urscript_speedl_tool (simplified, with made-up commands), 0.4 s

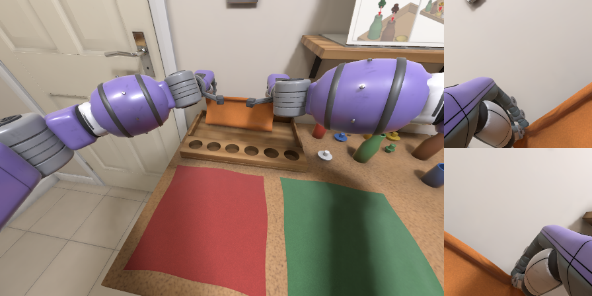R 162 237 513, 10 81 58, 13 -59 80, 0, tips 14 47 122, 18 56 126, 4 54 124, -12 50 122. L -40 237 548, 10 81 58, -14 59 -80, 0, tips 15 -48 121, 24 -54 125, 5 -56 124, -12 -51 122. Base. Head 8 42. Camera 362, 0 67 74, 100 0 0

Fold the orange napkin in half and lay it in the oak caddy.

right: speedl(in_tool([0.003, 0.030, 0.027, -0.06, 0.00, 0.02]), a=5)
right: rq_move(255)
right: set_thumb([0.000, 0.000, 0.000])
right: set_index([0.000, 0.000, 0.000])
right: set_middle([0.000, 0.000, 0.000])
right: set_ring([0.000, 0.000, 0.000])
left: speedl(in_tool([0.000, -0.030, 0.028, 0.07, 0.00, 0.00]), a=5)
left: rq_move(255)
left: set_thumb([0.000, 0.000, 0.000])
left: set_index([0.000, 0.000, 0.000])
left: set_middle([0.000, 0.000, 0.000])
left: set_ring([0.000, 0.000, 0.000])
set_base([0.000, 0.000, 0.000])
set_head([0.00, 0.00])
